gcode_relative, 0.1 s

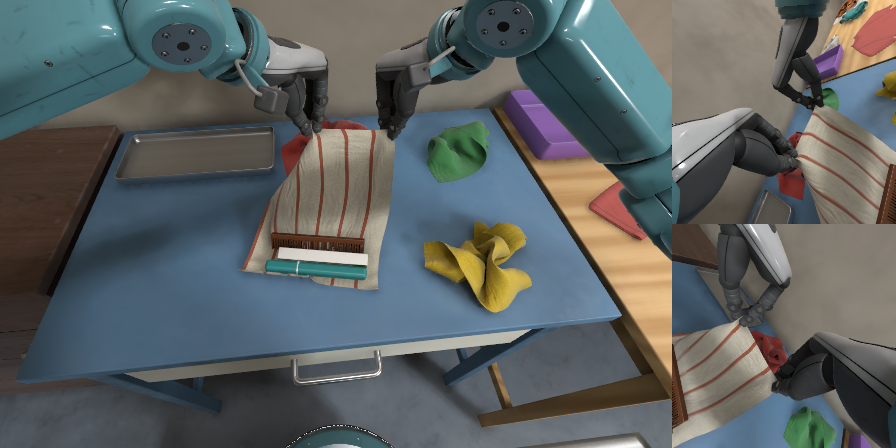R 543 -122 975, 0 4 -100, 94 33 1, 0, tips 14 41 125, 21 51 126, 4 46 125. L 546 -8 989, 11 -9 -99, -75 64 -14, 0, tips 14 -40 125, 23 -51 126, 5 -46 125. Base. Head -6 54. Camera 179 -7 1261, 58 -6 -81, -10 -99 0

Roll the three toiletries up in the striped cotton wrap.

T1 G91 G1 X0.9 Y1.1 Z-1.4 A0.0 B0.0 C0.0 S0.4
T2 G91 G1 X1.5 Y1.2 Z-1.5 A0.0 B0.2 C0.1 S0.0
